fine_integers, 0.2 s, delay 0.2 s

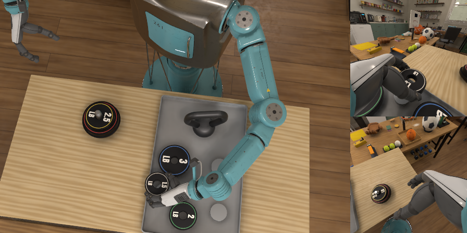R 477 -258 293, -15 65 -74, 74 -42 -52, 85, tips 15 -3 124, 21 96 126, 4 97 126. L 642 238 81, -17 -69 -71, -97 23 1, 74, tips 13 -3 125, 20 -92 126, 3 -92 125. Base. Camera 810 378 1313, -31 -16 -94, -49 87 1
47671,-25751,29315,-21725,-10587,-2092,8475,1515,-333,12443,2082,9596,12590,448,9689,12560,64234,23813,8095,15235,-19217,6219,7429,1319,-256,12465,2027,-9179,12575,342,-9191,12532,0,0,0

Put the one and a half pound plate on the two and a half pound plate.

47632,-25780,29292,-21729,-10588,-2096,8434,1462,-334,12416,2077,9596,12598,429,9661,12568,61230,14637,10882,16820,-18192,6905,5982,1747,-3843,12068,2009,-6810,12468,397,-7915,12421,-5,-2,0
